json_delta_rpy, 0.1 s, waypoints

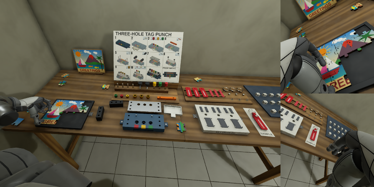R 479 -427 1049, 0 0 -100, 99 14 0, 104, tips 9 -10 133, 25 112 135, 7 113 135, -11 113 131. L 253 623 894, 6 -9 -99, -87 -49 -1, 30, tips 14 -18 122, 16 -83 123, 7 -47 80, -11 -44 72. Base. Head 28 42. Camera 125 39 1383, 66 35 -67, 47 -88 0

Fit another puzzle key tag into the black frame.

{"right": {"position": {"x": 0.5, "y": 0.6, "z": 0.1}, "rotation": {"roll": 0.0, "pitch": -0.1, "yaw": 0.0}}, "left": {"position": {"x": 13.9, "y": -15.0, "z": 10.5}, "rotation": {"roll": 0.0, "pitch": 0.0, "yaw": -5.3}, "thumb": {"thumb_x": -0.4, "thumb_y": 0.2, "thumb_z": 0.0}, "index": {"index_x": -0.5, "index_y": -0.1, "index_z": 0.0}, "middle": {"middle_x": 0.0, "middle_y": 0.0, "middle_z": 0.1}, "ring": {"ring_x": 0.0, "ring_y": 0.0, "ring_z": -0.7}}, "head": {"pan": -0.2, "tilt": 0.1}}
